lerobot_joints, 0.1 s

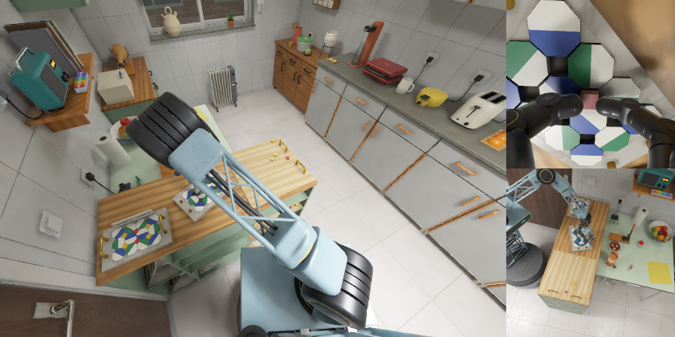R joints -58 53 -22 97 31 36 18, 575 469 40, 0 0 -100, 100 0 0, 13, tips 0 -21 159, 30 115 165, 0 16 160, -30 117 164. Torso joints 623. Base. Camera 15 201 907, 62 -3 -79, -4 -100 0
{"j1.pos": -58.0, "j2.pos": 53.2, "j3.pos": -21.9, "j4.pos": 97.2, "j5.pos": 31.0, "j6.pos": 35.5, "j7.pos": 18.4, "grip.pos": 9, "thumb_x.pos": 0.0, "thumb_y.pos": -20.6, "thumb_z.pos": 158.8, "index_x.pos": 30.3, "index_y.pos": 115.2, "index_z.pos": 164.7, "middle_x.pos": 0.0, "middle_y.pos": 15.9, "middle_z.pos": 160.1, "ring_x.pos": -30.3, "ring_y.pos": 117.1, "ring_z.pos": 163.6, "t1.pos": 623.0, "forward.pos": 0.0, "left.pos": 0.0, "turn_left.pos": 0.0}

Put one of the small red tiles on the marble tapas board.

{"j1.pos": -57.9, "j2.pos": 53.5, "j3.pos": -21.7, "j4.pos": 97.0, "j5.pos": 31.0, "j6.pos": 35.3, "j7.pos": 18.3, "grip.pos": 0, "thumb_x.pos": 0.0, "thumb_y.pos": -18.6, "thumb_z.pos": 157.5, "index_x.pos": 30.3, "index_y.pos": 115.9, "index_z.pos": 164.1, "middle_x.pos": 0.0, "middle_y.pos": 13.1, "middle_z.pos": 159.0, "ring_x.pos": -30.3, "ring_y.pos": 119.0, "ring_z.pos": 161.3, "t1.pos": 623.1, "forward.pos": 0.1, "left.pos": 0.0, "turn_left.pos": 0.0}
